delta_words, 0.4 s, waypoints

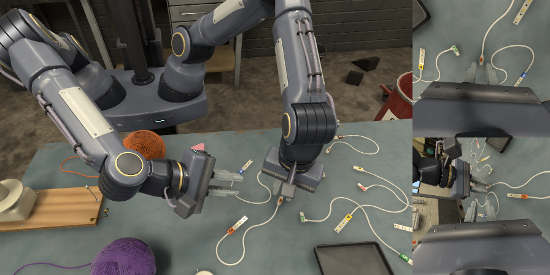R 38 439 272, 84 50 21, -30 75 -59, 19. L 159 517 296, 0 100 0, -87 0 49, 22. Camera 1395, -3 73 68, 100 4 0

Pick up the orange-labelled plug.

L left 1 down 5 close 22
